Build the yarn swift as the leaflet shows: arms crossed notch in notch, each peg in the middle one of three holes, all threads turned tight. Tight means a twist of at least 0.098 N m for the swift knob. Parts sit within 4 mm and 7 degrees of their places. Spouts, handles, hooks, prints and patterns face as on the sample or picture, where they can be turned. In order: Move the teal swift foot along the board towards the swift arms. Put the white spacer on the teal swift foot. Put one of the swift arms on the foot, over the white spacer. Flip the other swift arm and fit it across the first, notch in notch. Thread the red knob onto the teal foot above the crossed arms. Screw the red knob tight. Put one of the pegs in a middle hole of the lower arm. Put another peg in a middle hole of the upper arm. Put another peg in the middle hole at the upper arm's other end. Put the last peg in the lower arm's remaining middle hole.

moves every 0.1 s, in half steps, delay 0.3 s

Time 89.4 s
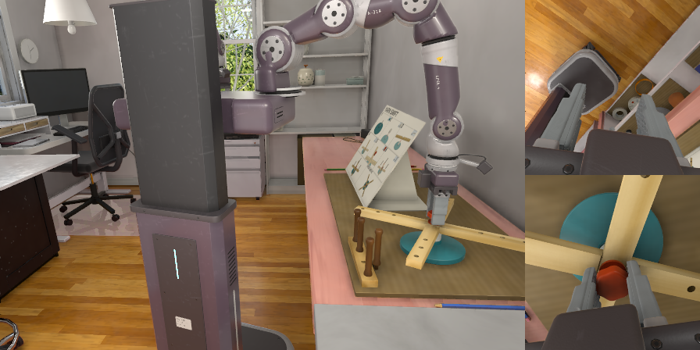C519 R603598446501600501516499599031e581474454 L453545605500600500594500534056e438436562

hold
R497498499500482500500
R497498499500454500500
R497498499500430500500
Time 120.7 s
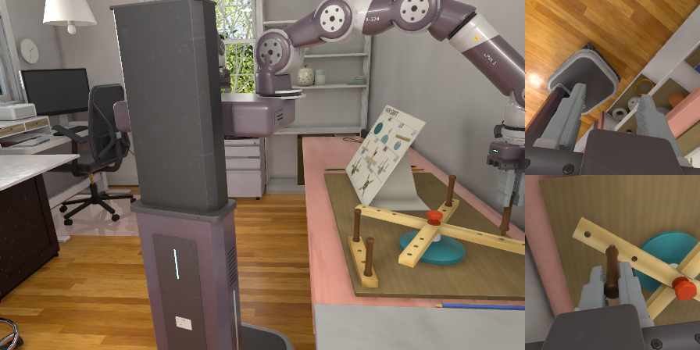C519 R629580423500600499400500498017e579479448 L453545605500600500594500534056e438437561

R499520498502500503500
R499522498
R499524498501500502500
R497522499
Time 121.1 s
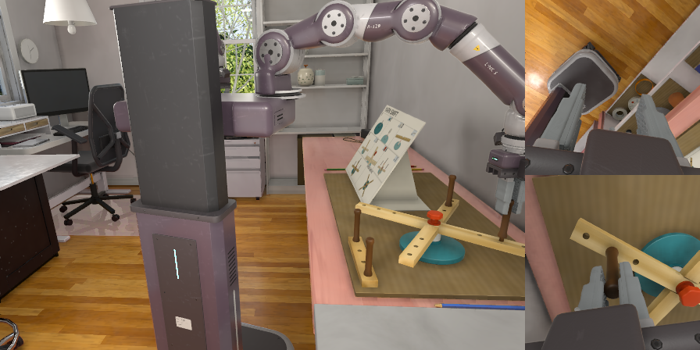C519 R629584423498600500400498498017e580484448 L453545605500600500594500534056e438437561

R497518499
hold
R495512503
R495504503499500498500
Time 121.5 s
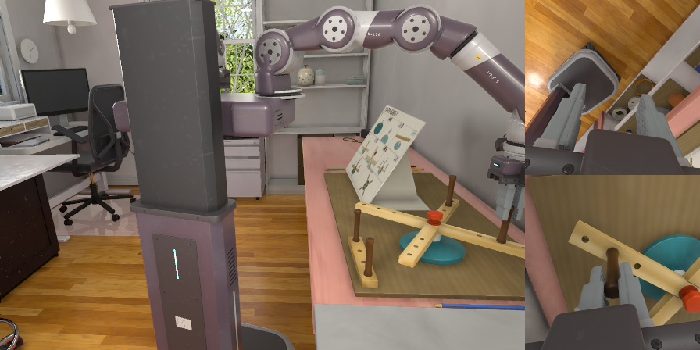C519 R629587423497600501400497498017e581489448 L453545605500600500594500534056e438437561

R495498503498500497500
R495494503
R495492503499500498500
R494492502
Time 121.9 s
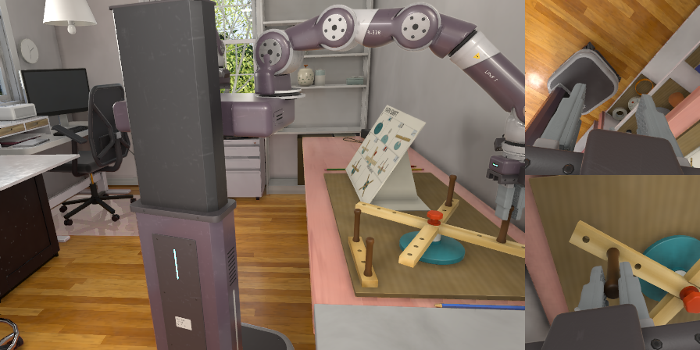C519 R629587423499600500400499498017e581488448 L453545605500600500594500534056e438437561

hold
R496496500
hold
hold
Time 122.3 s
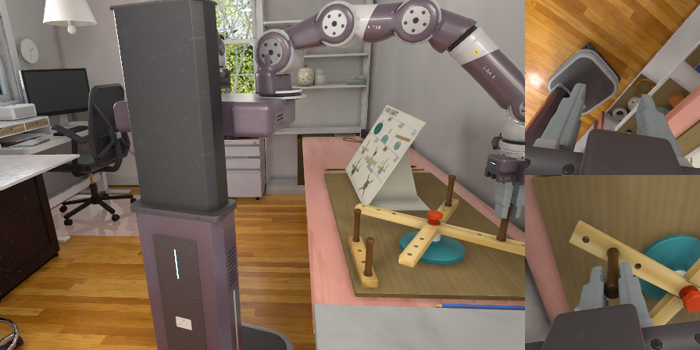C519 R629586423500600499400500498017e580485448 L453545605500600500594500534056e438437561

R498498501500500500524
hold
hold
hold
R497492499
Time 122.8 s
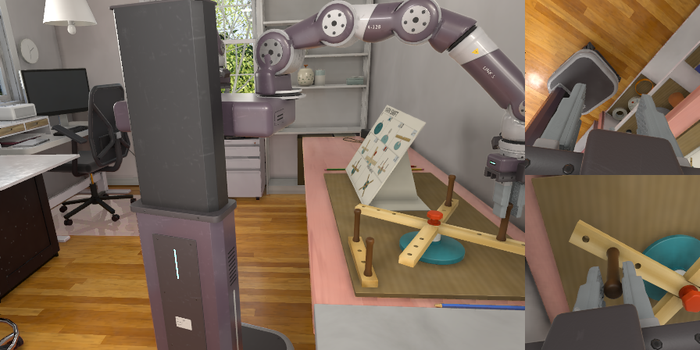C519 R629586424500600499400500498038e580484448 L453545605500600500594500534056e438437561

R497484499
R496468500
R495452503
R487450513
R475460531
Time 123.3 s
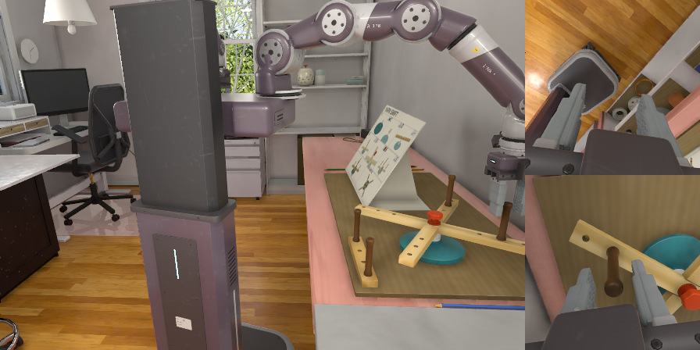C519 R629585423500600499400500498041e580483448 L453545605500600500594500534056e438437561

R458474549
R443490563
R429504570
R420512568501502502500
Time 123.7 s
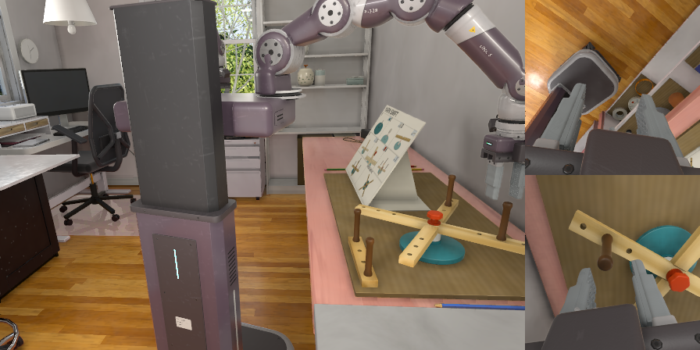C519 R626575427500600498400500498041e578473451 L453545605500600500594500534056e438437561

R418516565503502501500
R418520565
R421520565
R423520569
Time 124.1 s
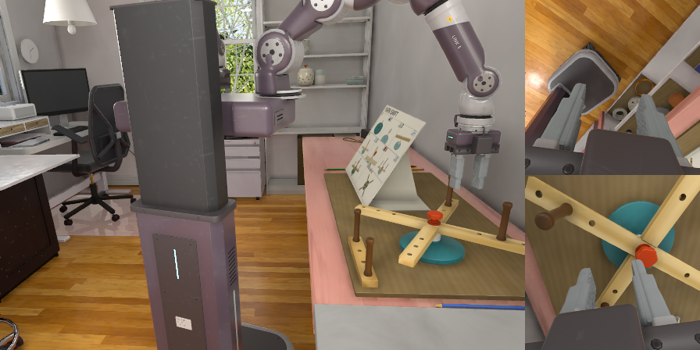C519 R613576441500600498400500499041e574461457 L453545605500600500594500534056e438437561

R426522569
R431522566
R442518557
R458510539
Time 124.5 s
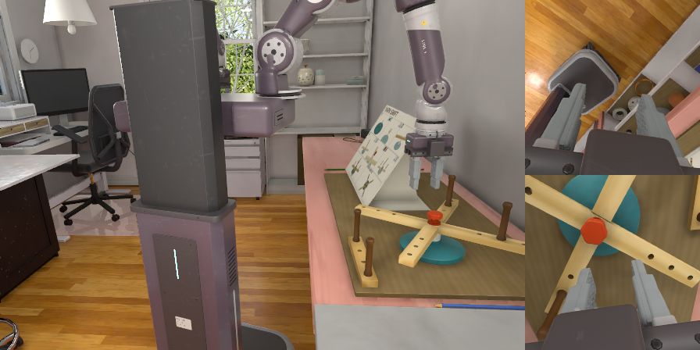C519 R596580456501600499400501499041e571457464 L453545605500600500594500534056e438437561

R475504521502502499500
R488502508
R496500500500500500500
hold
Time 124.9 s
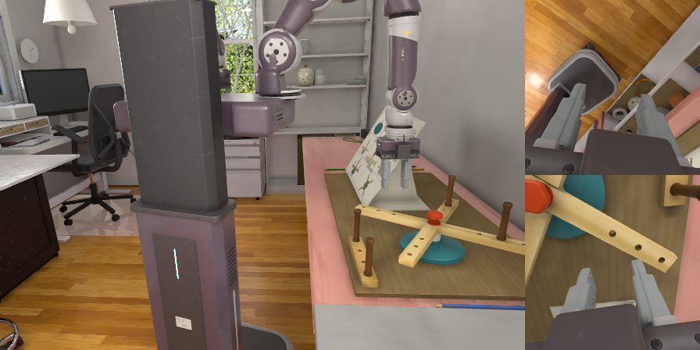C519 R584584469501600499400501499041e571458471 L453545605500600500594500534056e438437561

R499498498
hold
hold
B502502496
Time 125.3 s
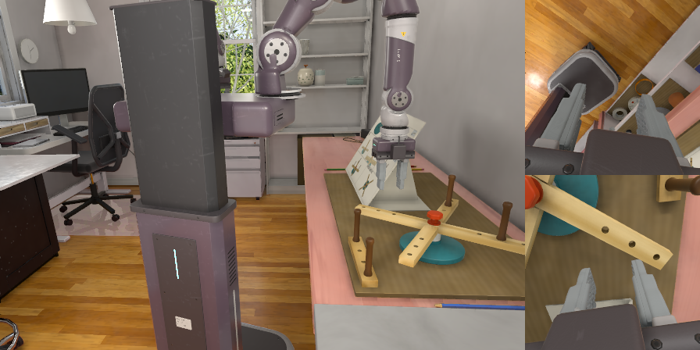C519 R583585470501600500400501500041e571458472 L453545605500600500594500534056e438437561

B506507485
B512514468
B518520453
B523525442
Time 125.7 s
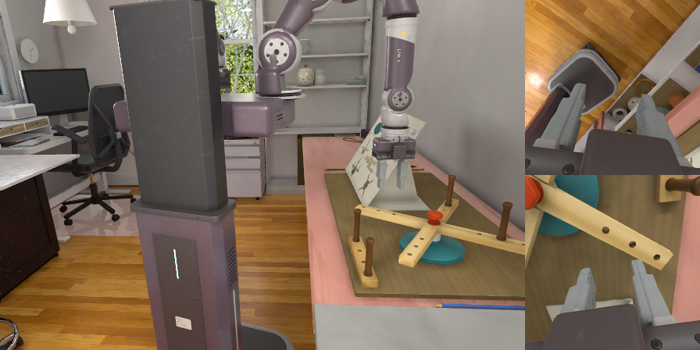C519 R583585469501600500400501500041e571458472 L454545605500600500594500533056e438437561

B526527435
B527528434
B525527437
L501498497 B522523444
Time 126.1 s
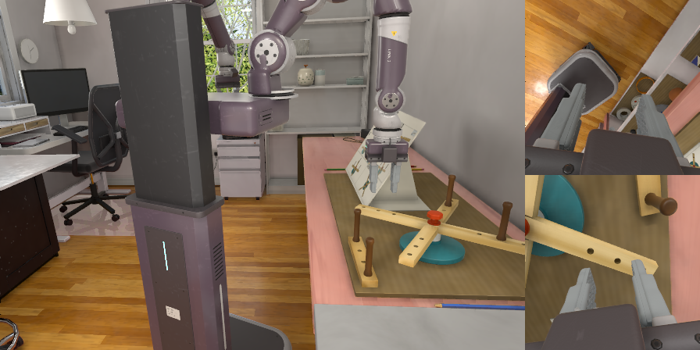C519 R574585463501600500401501513041e563458467 L465545615500600500598500520056e443437573

B517518456
B511512472
B505505488
hold
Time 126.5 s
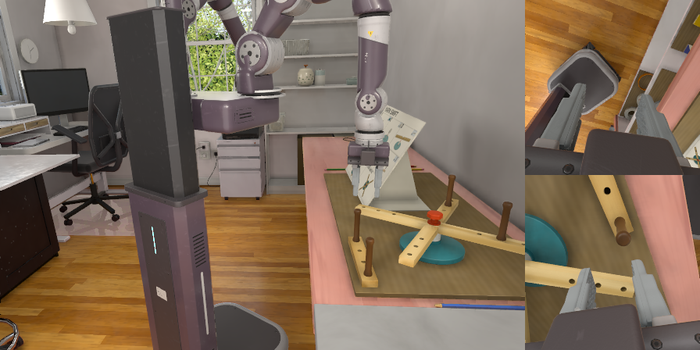C519 R563585457501600499405501530041e552458462 L481545626500600500600500503056e454437589

hold
hold
hold
hold
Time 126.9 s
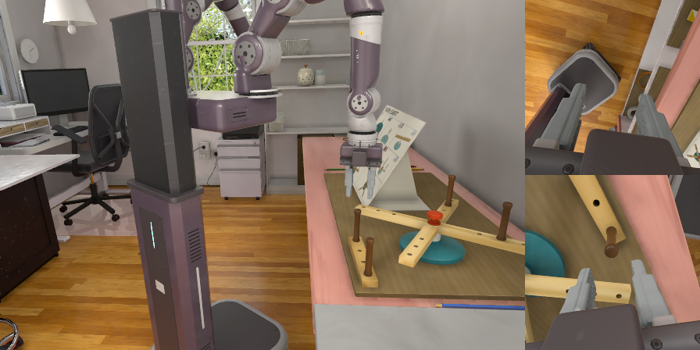C519 R558585455501600499407501537041e549458461 L488545629500600500600500496056e458437593

hold
hold
hold
R495508496
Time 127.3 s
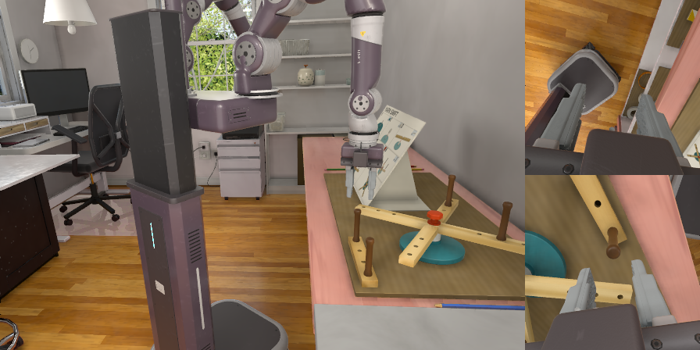C519 R559585455501600499407501537041e549458461 L488545629500600500600500496056e458437593

R493520493
R491534489e513534480
R491542489e516542473
R493544493e519544478 Le500498500
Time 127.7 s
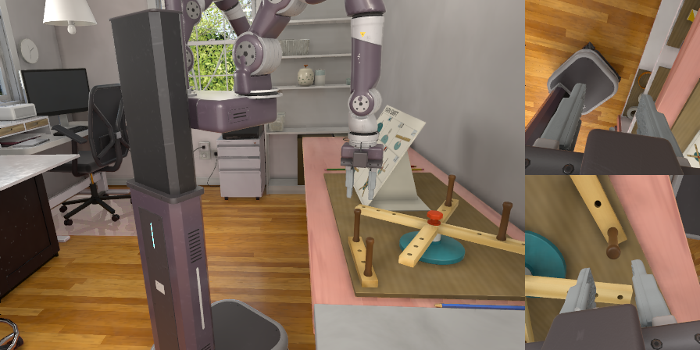C519 R558586455501600500407501537041e549459461 L488545629500600500600500496056e458437593

R496540498
R497530499
R497518499
hold
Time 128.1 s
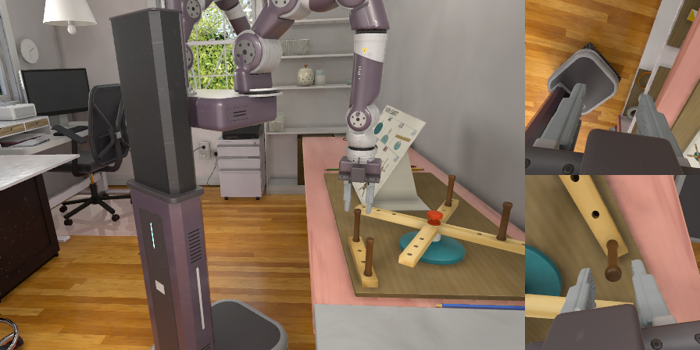C519 R557595453500600500407500537041e552467456 L488545629500600500600500496056e458437593

hold
R498498501
hold
R498498501502500499472
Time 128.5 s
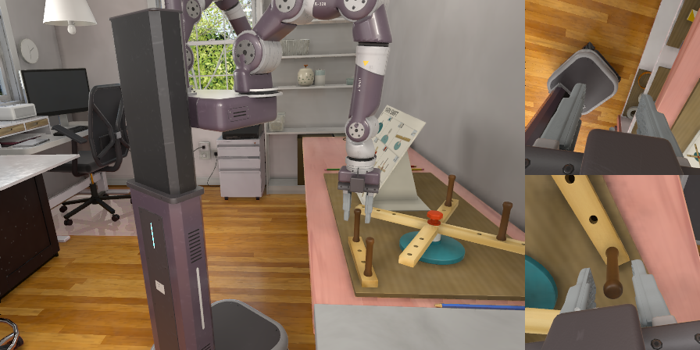C519 R557600453500600499407500537041e554472455 L488545629500600500600500496056e458437593

hold
hold
R497498499
hold
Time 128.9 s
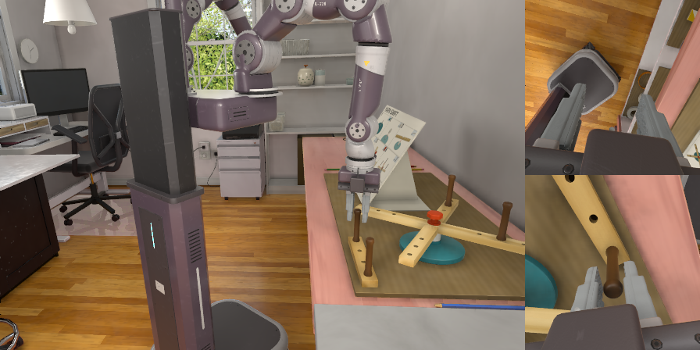C519 R557600453501600500407501537017e554472455 L489545629500600500600500496056e458437593

R497492499500500500494
R497482499
R498470501
R499460503
R506450506
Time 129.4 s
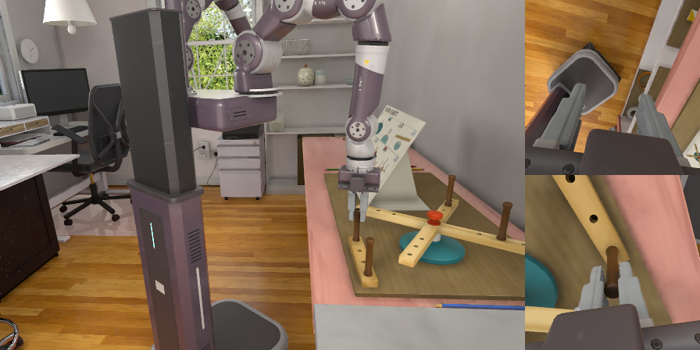C519 R557599453501600500407501537017e553472455 L488545629500600500600500496056e458437593

R516446514e481454536 Le498500501
R533446526500500500500e485454550
R547446539e497456554
R557452544
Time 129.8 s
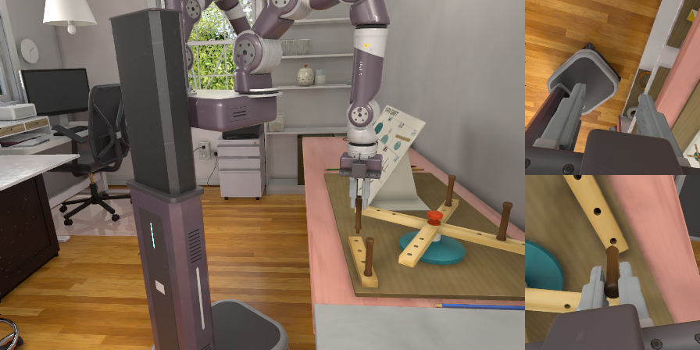C519 R558589454501600500407501537017e552464457 L488545629500600500600500496056e458437593

R557460544
R543470534
R527482523
R510492512
